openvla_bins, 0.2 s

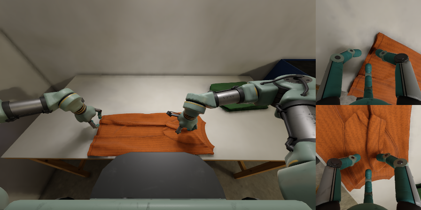R 141 126 599, 0 55 83, 72 -58 39, 45, tips 0 -30 147, 26 15 147, -26 15 146. L -371 97 644, 0 50 87, 50 -75 43, 40, tips 0 28 147, 24 -14 146, -24 -14 146. Base. Head 0 48. Camera 1392, 0 -67 -74

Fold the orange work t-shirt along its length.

124 126 114 123 128 128 81 128 128 128 128 128 128 128 128 128 121 122 121 125 128 128 73 128 128 128 128 128 128 128 128 128 128 128 128 128 128
